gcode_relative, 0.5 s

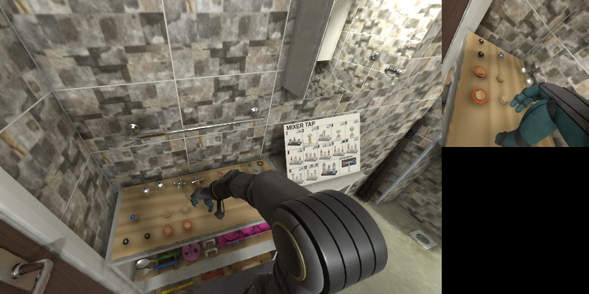R 390 103 91, 3 3 -100, 67 74 4, 45, tips 13 11 105, 20 68 105, 5 68 105. Camera 22 136 668, 75 -21 -63, -27 -96 0

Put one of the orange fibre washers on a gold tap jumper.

G91 G1 X-13.8 Y47.0 Z-21.5 A-0.2 B-0.1 C8.1 S44.7
